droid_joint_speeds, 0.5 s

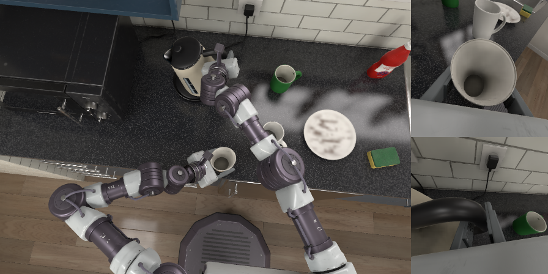R joints 87 -23 -66 25 -28 -63 -110, 798 125 187, 85 -16 -50, 5 -93 37, 23. L joints 63 64 -79 137 -29 -22 -98, 451 90 61, 46 -70 -55, -84 -55 0, 74. Torso joints 724. Camera 262 146 1045, 26 2 -97, 11 -99 0

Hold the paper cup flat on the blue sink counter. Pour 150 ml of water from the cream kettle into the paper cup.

[0.04, 0.15, -0.04, 0.34, -0.17, -0.01, -0.29, 1.00, 0.00, 0.00, 0.00, 0.00, 0.00, 0.00, 0.00, 0.30, 0.000]
